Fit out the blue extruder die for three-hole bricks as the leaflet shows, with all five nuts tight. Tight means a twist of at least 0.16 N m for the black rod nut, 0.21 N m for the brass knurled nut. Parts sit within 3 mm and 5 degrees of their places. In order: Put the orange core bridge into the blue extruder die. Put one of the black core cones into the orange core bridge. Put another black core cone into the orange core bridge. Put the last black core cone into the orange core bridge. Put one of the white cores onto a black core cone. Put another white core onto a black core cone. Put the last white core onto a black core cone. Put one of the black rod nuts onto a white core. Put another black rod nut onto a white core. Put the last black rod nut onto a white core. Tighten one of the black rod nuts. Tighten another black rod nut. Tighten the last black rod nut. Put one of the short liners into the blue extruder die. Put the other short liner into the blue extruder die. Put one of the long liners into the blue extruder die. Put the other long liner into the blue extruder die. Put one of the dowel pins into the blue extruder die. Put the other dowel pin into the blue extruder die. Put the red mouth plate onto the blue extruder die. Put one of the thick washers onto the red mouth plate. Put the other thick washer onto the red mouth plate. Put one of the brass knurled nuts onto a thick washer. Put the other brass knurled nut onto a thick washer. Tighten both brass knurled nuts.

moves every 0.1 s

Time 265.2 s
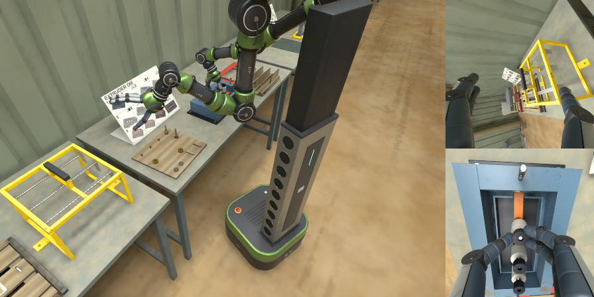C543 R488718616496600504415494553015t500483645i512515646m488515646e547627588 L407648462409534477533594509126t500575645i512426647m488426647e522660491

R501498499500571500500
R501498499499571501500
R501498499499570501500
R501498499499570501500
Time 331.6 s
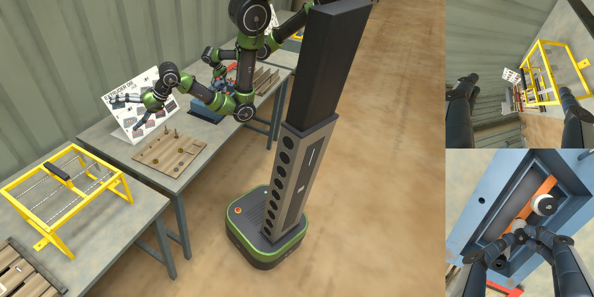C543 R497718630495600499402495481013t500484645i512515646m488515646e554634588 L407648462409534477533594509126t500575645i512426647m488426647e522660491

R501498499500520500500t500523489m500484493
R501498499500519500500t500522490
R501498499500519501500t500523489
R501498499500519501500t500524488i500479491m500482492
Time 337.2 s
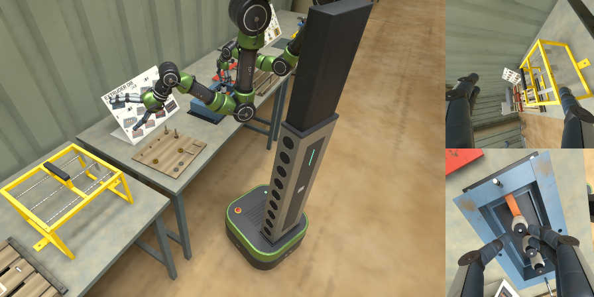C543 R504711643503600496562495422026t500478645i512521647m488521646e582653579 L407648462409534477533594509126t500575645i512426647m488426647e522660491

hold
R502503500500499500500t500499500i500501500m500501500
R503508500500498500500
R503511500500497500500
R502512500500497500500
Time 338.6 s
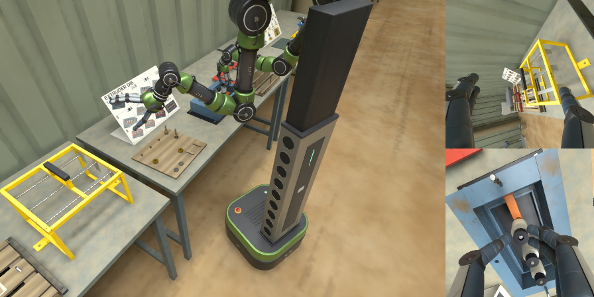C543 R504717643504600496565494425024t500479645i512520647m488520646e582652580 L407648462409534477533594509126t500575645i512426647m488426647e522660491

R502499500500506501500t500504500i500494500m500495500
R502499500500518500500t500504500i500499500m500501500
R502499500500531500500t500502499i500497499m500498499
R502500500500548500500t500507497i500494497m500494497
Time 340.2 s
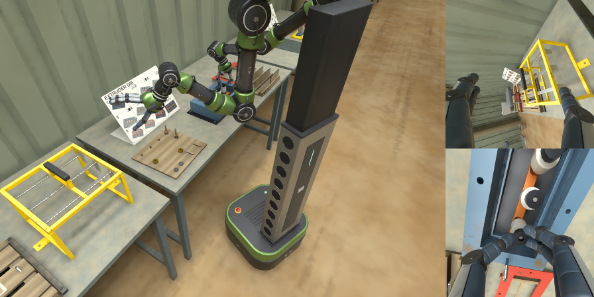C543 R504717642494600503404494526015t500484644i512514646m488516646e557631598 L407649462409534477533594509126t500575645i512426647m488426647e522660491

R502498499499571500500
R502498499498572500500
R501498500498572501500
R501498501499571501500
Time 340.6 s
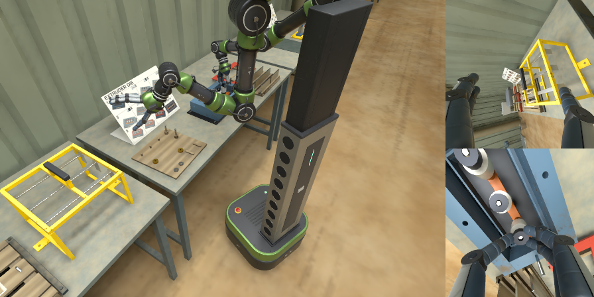C543 R504717642498600506445494583015t500483644i512514646m488516646e560630602 L407649462409534477533594509126t500575645i512426647m488426647e522660491

R501499501499571501500
R501499501499571502500
R501499501499572502500
R501499501499572502500
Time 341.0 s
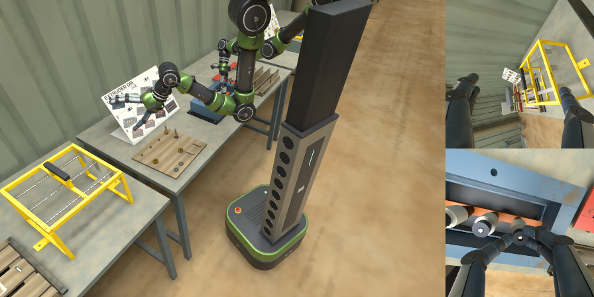C543 R504717642503600506533493594015t500483644i512514646m488515646e570640598 L407649462409534477533594509126t500575645i512426647m488426647e522660491

R501498501500572502500
R501499501500572502500
R501499501500571502500
R501499501501571502500
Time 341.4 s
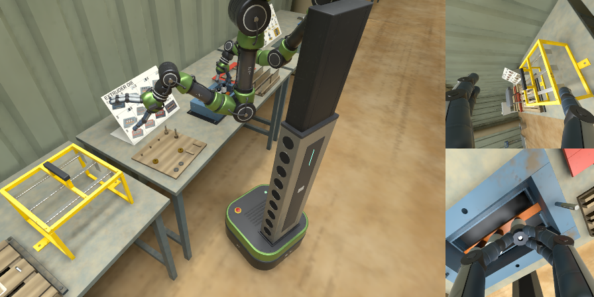C543 R504717642507600502592493539015t500483644i512514646m488515646e579648589 L407649462409534477533594509126t500575645i512426647m488426647e522660491

R501499501501570502500
R501498501501563502500
R501498501501552502500
R500498501502534502500
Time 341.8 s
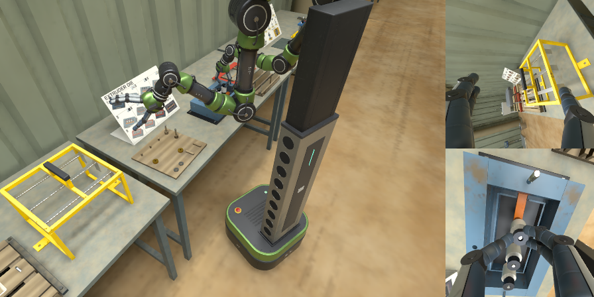C543 R504717643506600497594493467015t500483644i512514646m488515646e583652582 L407648462409534477533594509126t500575645i512426647m488426647e522660491

hold
R501498500501507501500
hold
hold
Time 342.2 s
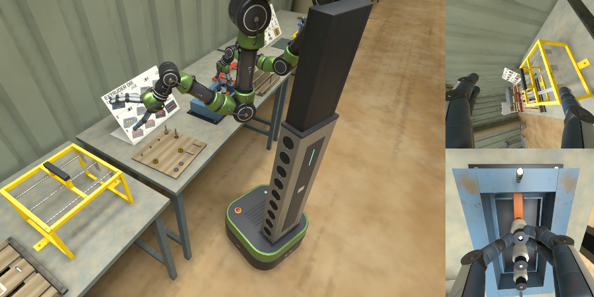C543 R504717643504600497588495452015t500483644i512514646m488516646e584653581 L407648462409534477533594509126t500575645i512426647m488426647e522660491

hold
R501499500500498500500t500506498i500497499m500496499
R501499500500495500500t500499500i500499500m500499500
R501499499500484500500t500498500i500501500m500501500
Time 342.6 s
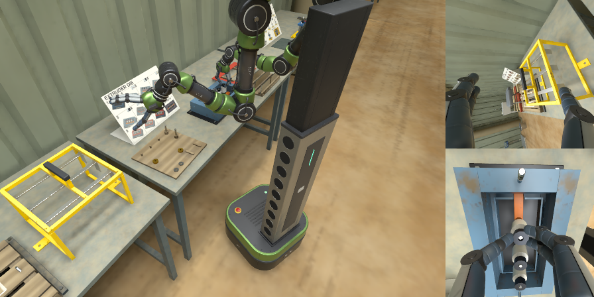C543 R504717643505600498589495455017t500482645i512515646m488516646e584653581 L407648462409534477533594509126t500575645i512426647m488426647e522660491

R501499499500471500500t500497500i500502500m500502500
R501499499500454500500
R502499499500441500500
R501499499500433501500
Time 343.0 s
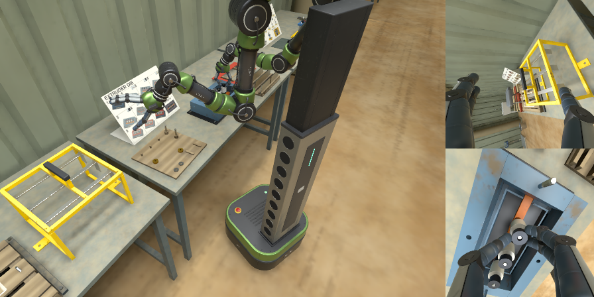C543 R504717642506600501600494507021t500479645i512517646m488518646e582651584 L407648462409534477533594509126t500575645i512426647m488426647e522660491

R501499499500430501500
R501499499499429501500t500501500
R501499499499428501500
R502498499499428500500
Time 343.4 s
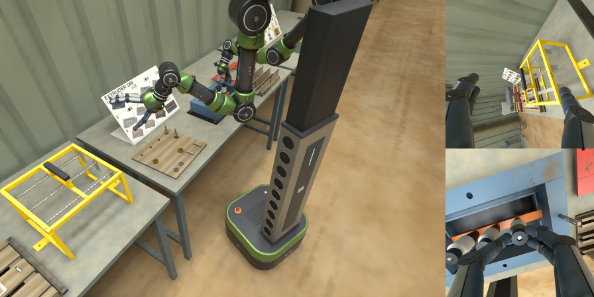C543 R504717643503600505562494578022t500479645i512517646m488518646e576645593 L407648462409534477533594509126t500575645i512426647m488426647e522660491

R502498499499428500500
R502498499499429500500t500502500
R502498499499429499500t500502500
R503498499499429499500t500502499
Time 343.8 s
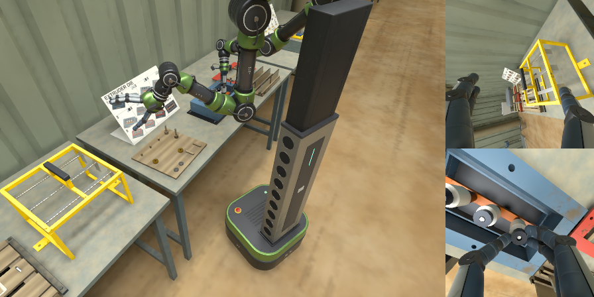C543 R504717643498600506484494599021t500479645i512517646m488518646e565635600 L407648462409534477533594509126t500575645i512426647m488426647e522660491

R503498499500429499500
R503498500500429499500t500502499
R502498500500429499500t500502499
R502498500500428499500
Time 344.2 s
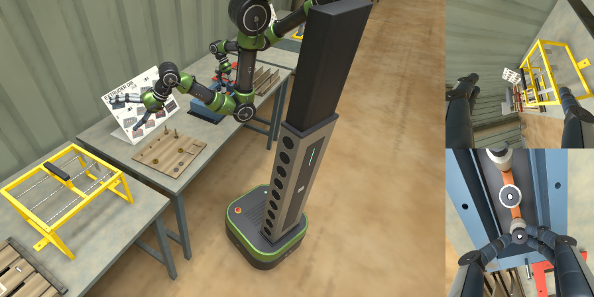C543 R505717643494600503417494555021t500480644i512517646m488518646e557628601 L407648462409534477533594509126t500575645i512426647m488426647e522660491

R502499500500428499500
R502499500501428499500
R502499501501429500500
R502499500501429500500
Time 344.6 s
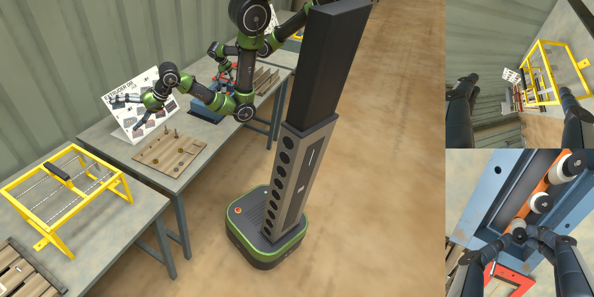C543 R505717643494600498403493475021t500480644i512518646m488518646e559634594 L407649462409534477533594509126t500575645i512426647m488426647e522660491

R502499500501429500500i500499499
R502499500502428500500
R501499500502428500500t500501500
R501499500502429500500
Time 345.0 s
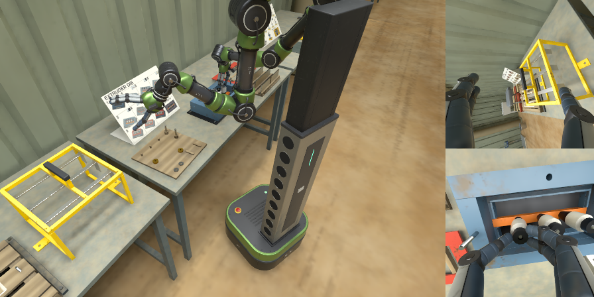C543 R504717643496600495444494417020t500481644i512518646m488518646e568645585 L407648462409534477533594509126t500575645i512426647m488426647e522660491

R501499500501429500500t500500501
R501500500501429500500
R501500501501430501500
R501499501501437501500
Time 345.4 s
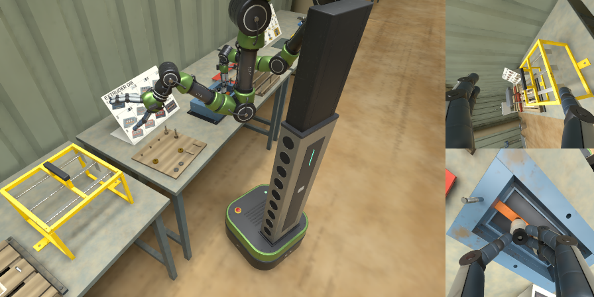C543 R504717643503600494533494406020t500480645i512517646m488518646e578651580 L407648462409534477533594509126t500575645i512426647m488426647e522660491

R500499501501448502500t500500499
R500499500501466501500
R501499500501482501500
hold
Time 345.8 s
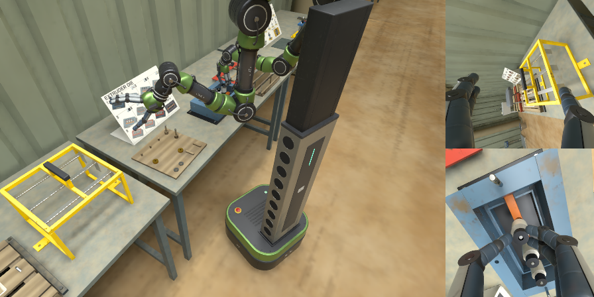C543 R504717643504600497566495425021t500480644i512518646m488519646e582653580 L407648462409534477533594509126t500575645i512426647m488426647e522660491

Ri500499500
hold
hold
R501500500500502500500t500502502i500502501m500496501
R501500500500503500500
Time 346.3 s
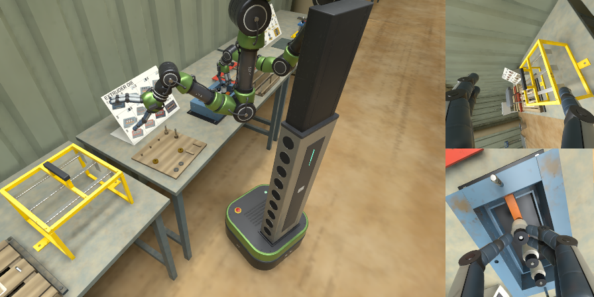C543 R504717643503600497566495425021t500480645i512518646m488518647e583653580 L407648462409534477533594509126t500575645i512426647m488426647e522660491

R501499500500504500500t500502501m500501500
R501499499500507500500t500501500i500499500m500498499
R502500500500518500500t500505498i500495499m500494498
R502500500500532500500t500509496i500492497m500490497
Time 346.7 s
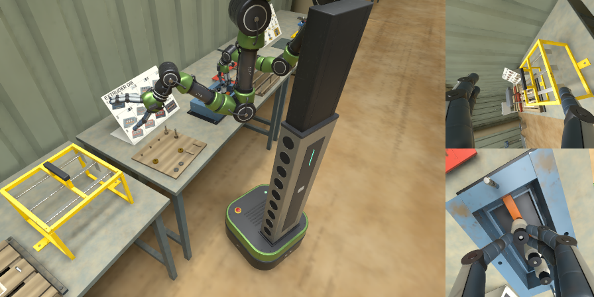C543 R504717643503600496555495417018t500482645i512517646m488518647e582652580 L407648462409534477533594509126t500575645i512426647m488426647e522660491

R502500500500548500500t500506497i500495498m500493498
R502499500500560500500t500507498m500491498
R502499500500567500500t500507497m500491497
R502499500501570500500t500509497i500496499m500491497
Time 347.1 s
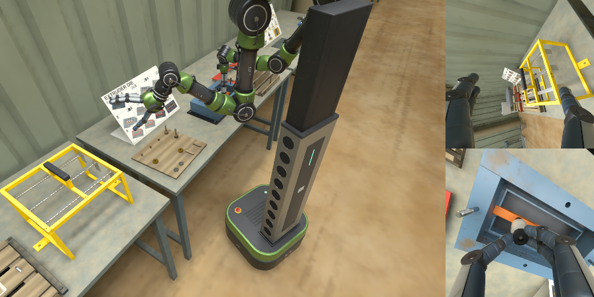C543 R505717643499600494491494401016t500482645i512516645m488517647e576650581 L407648462409534477533594509126t500575645i512426647m488426647e522660491

R502499500501571500500t500510496m500490496
R502499500501571500500t500511496i500494498m500489496
R502498499500571499500
R502498499500571499500
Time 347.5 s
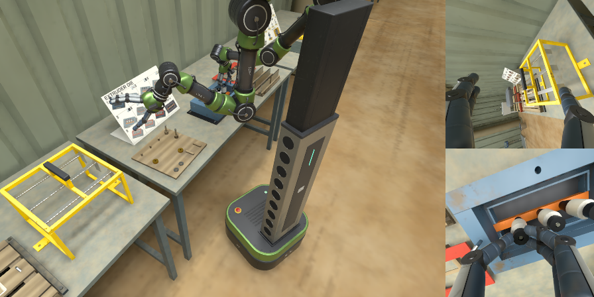C543 R505717643495600497421494439015t500483644i512515645m488516646e566643587 L407648462409534477533594509126t500575645i512426647m488426647e522660491

R502498499499571499500
R502498499499571499500
R502498499499571500500
R502498499499571500500
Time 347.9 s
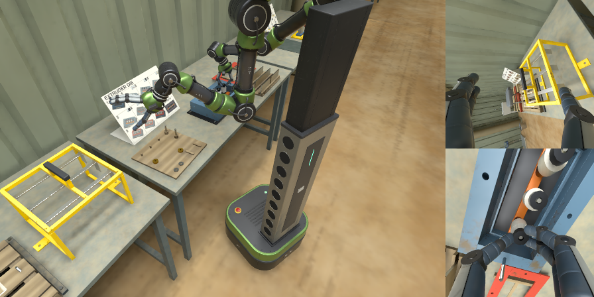C543 R505717643494600502402494517015t500483644i512515645m488516646e558633596 L407649462409534477533594509126t500575645i512426647m488426647e522660491

R501498499499571500500
R501498499499571500500
R501498499498571501500
R501499499498571501500
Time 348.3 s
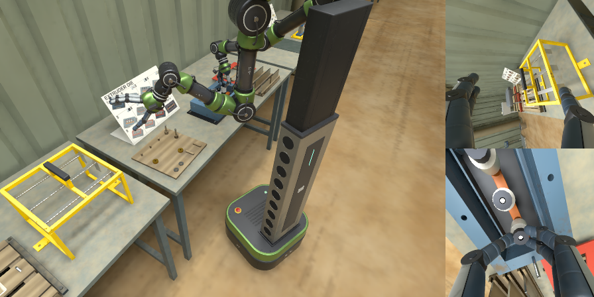C543 R505717642498600506445494583015t500483644i512515645m488515646e558629602 L407649462409534477533594509126t500575645i512426647m488426647e522660491

R501499500499571501500
R500499500499571501500
R500498500499572502500
R500499501499572502500
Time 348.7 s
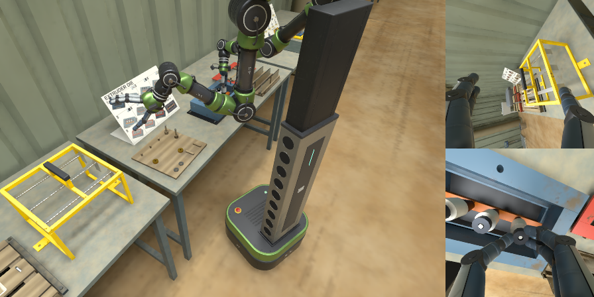C543 R504717642503600506524494597015t500483644i512515645m488515646e567637599 L407649462409534477533594509126t500575645i512426647m488426647e522660491

R500499501500572502500
R500499501500571502500
R501499501501571502500
R501499502501572502500
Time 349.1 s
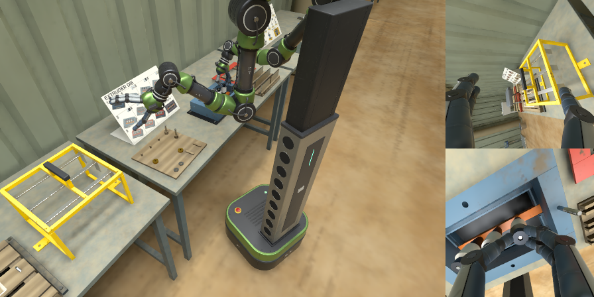C543 R504717642507600503587493549015t500483644i512515645m488515646e577646591 L407649462409534477533594509126t500575645i512426647m488426647e522660491

R501499502501572502500
R501499502501570503500
R501498502501563503500
R501498502502552502500
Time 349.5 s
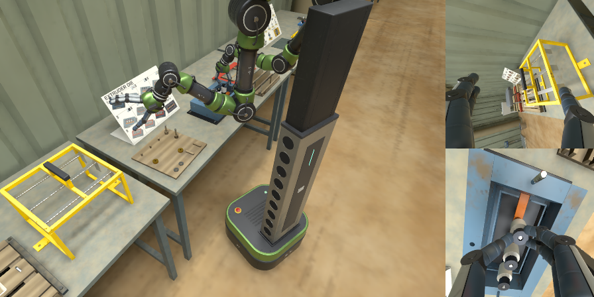C543 R504717642506600497596493473015t500482644i512515645m488515646e583652583 L407649462409534477533594509126t500575645i512426647m488426647e522660491

R501498502502534502500
R500499501502518501500
R501499501501507501500
hold
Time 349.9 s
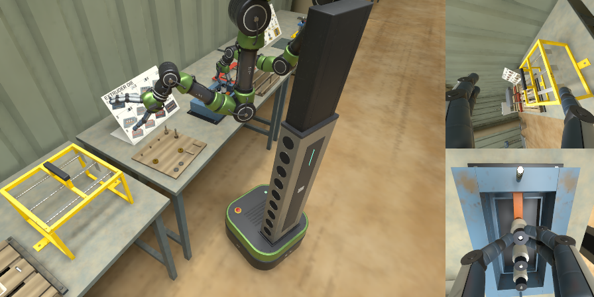C543 R504717643505600497588495452015t500483644i512515645m488515646e583653581 L407648462409534477533594509126t500575645i512426647m488426647e522660491

Rt500509497i500497499m500493497
Rt500508498m500494498
R502498501500499500500t500504499i500499500m500497499
R502498500500498500500t500500499i500499500m500499500
R502499500500490500500t500498500i500501500m500501500
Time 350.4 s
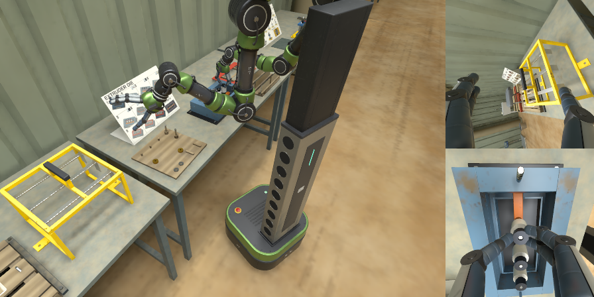C543 R504717643505600497588495453017t500482645i512516646m488516647e583653581 L407649462409534477533594509126t500575645i512426647m488426647e522660491

R502499500500478500500t500498500i500502500m500502500
R501499500500462500500
R501499499500447501500
R501500498500436501500
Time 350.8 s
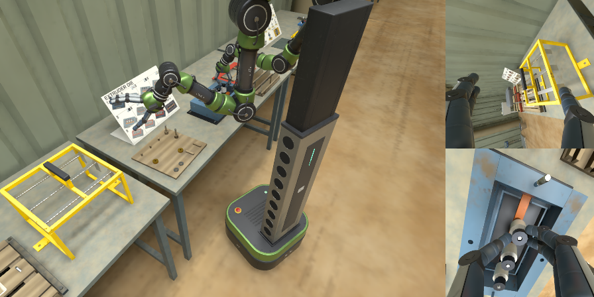C543 R504717642506600500600494497021t500479645i512518646m488518647e583652583 L407648462409534477533594509126t500575645i512426647m488426647e522660491

R501499499500431501500
R501499499499429501500t500501499
R501498499499428501500
R501498499499428501500
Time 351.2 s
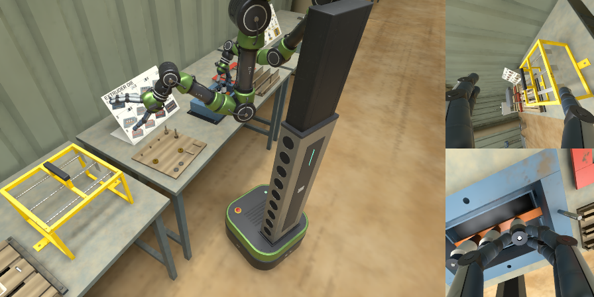C543 R505718642504600505570494571021t500479644i512518646m488518647e577646592 L407648462409534477533594509126t500575645i512426647m488426647e522660491

R502498499499429500500
R502498499499429500500
R502498499499429499500
R502498499499429499500t500502500
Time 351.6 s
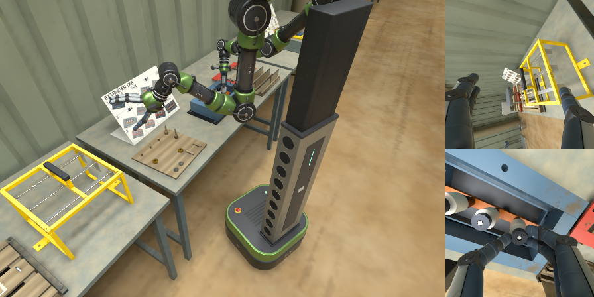C543 R505718643499600506495494600022t500479644i512518646m488518647e567637600 L407648462409534477533594509126t500575645i512426647m488426647e522660491

R502498499499429499500
R503498499500429499500
R503498500500429499500
R503498500500428499500
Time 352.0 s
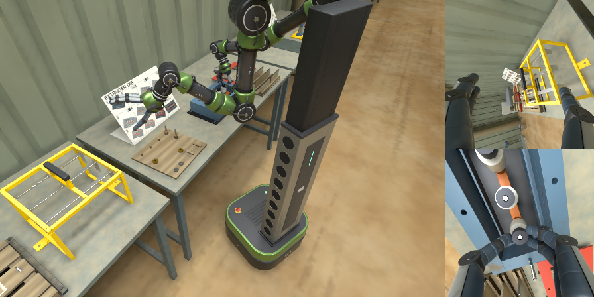C543 R505717643495600504423494564021t500480645i512518646m488518647e558629602 L407649462409534477533594509126t500575645i512426647m488426647e522660491

R502498500500428499500
R502499500500428499500
R501499500501429500500
R502499501501429500500
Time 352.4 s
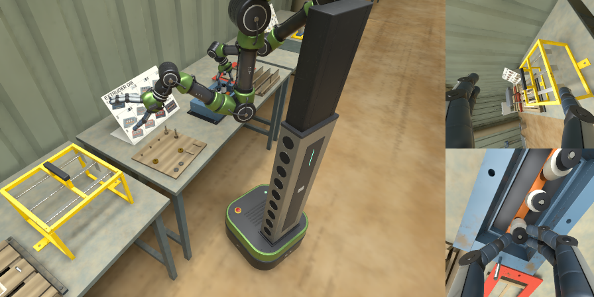C543 R505717643494600499401494486021t500480644i512518646m488518647e558633595 L407648462409534477533594509126t500575645i512426647m488426647e522660491

R502499500501429500500
R502499501501428500500
R501499500501428500500
R501499500502428500500t500500499
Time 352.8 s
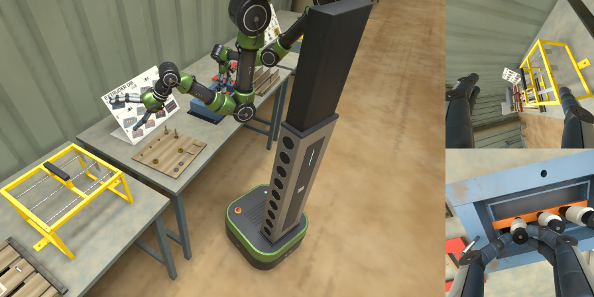C543 R504717643497600494444493417020t500480644i512518646m488518647e567643586 L407648462409534477533594509126t500575645i512426647m488426647e522660491

R501499500502429500500t500499500
R501500500501429501500
R501500500501429501500
R501499501501433501500
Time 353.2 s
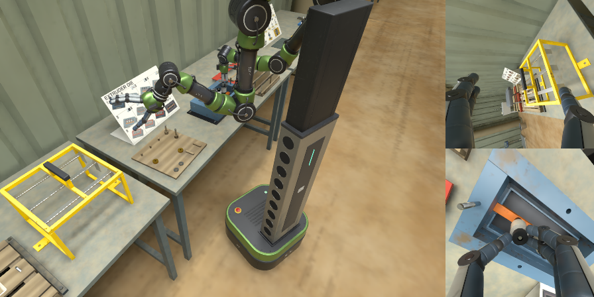C543 R505717643502600494523493403022t500479644i512518646m488518647e577650581 L407648462409534477533594509126t500575645i512426647m488426647e522660491

R500499501501441502500i500501500m500502500
R500499501501457502500
R500499500501475502500m500502500
Rt500500501i500501500
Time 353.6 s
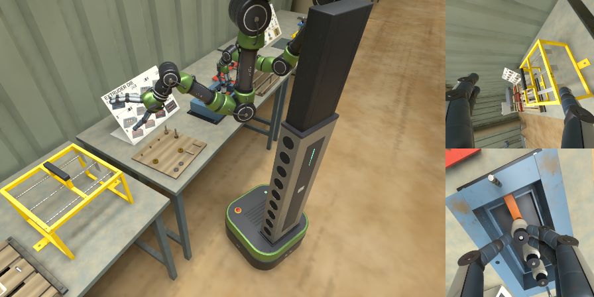C543 R504717643503600496565495424023t500479644i512519646m488520647e582653580 L407648462409534477533594509126t500575645i512426647m488426647e522660491

hold
R501499500m500501500
Rt500499500i500501500
Rt500504500i500497501m500495500
R501499500500501500500
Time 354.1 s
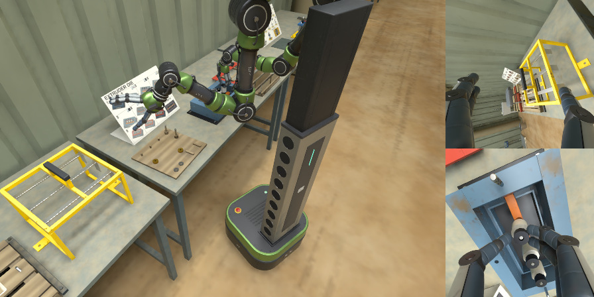C543 R504717643503600496566495425024t500479645i512520646m488521647e583653580 L407648462409534477533594509126t500575645i512426647m488426647e522660491

R502499499500503500500t500505500i500496500m500495500
R502499499500504500500t500499500m500499500
R501500499500507500500t500504498i500496498m500495498
R501500500500518500500t500510496i500493497m500492497
